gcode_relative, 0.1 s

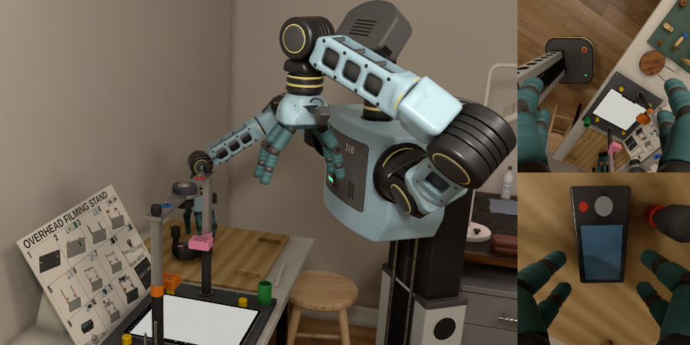R 315 -553 77, 0 0 -100, 23 -97 0, 70, tips 19 -43 131, 19 43 131, -19 43 131, -19 -43 131. L 312 234 513, 0 0 -100, 100 0 0, 112, tips 19 66 131, 19 -66 131, -19 -66 131, -19 66 131. Base. Camera 683 1182 820, -29 -91 -29, -96 29 4

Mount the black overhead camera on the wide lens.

T1 G91 G1 X0.7 Y1.0 Z-5.4 A0.0 B0.0 C0.0 S69.9
